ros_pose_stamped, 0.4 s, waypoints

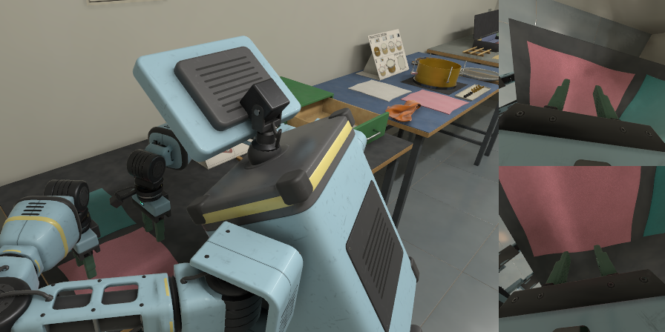R 439 22 71, 0 1 -100, 95 -32 0, 45. L 502 200 71, 0 0 -100, 95 -31 0, 45. Base. Camera -118 616 749, 37 -78 -51, -90 -44 3
right_pose: {position: {x: 0.4389, y: 0.0216, z: 0.0714}, orientation: {x: -0.812, y: -0.583, z: -0.003, w: 0.004}}
right_gripper: {position: 0.0454}
left_pose: {position: {x: 0.5021, y: 0.1996, z: 0.0705}, orientation: {x: -0.811, y: -0.585, z: 0.000, w: 0.000}}
left_gripper: {position: 0.0452}
base: {forward: 0.0000, left: 0.0000, turn_left: 0.000}

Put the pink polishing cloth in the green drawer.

right_pose: {position: {x: 0.4342, y: 0.0311, z: 0.0138}, orientation: {x: -0.822, y: -0.569, z: -0.003, w: 0.008}}
left_pose: {position: {x: 0.5054, y: 0.2070, z: 0.0139}, orientation: {x: -0.820, y: -0.572, z: 0.000, w: 0.000}}
base: {forward: 0.0000, left: -0.0001, turn_left: 0.000}
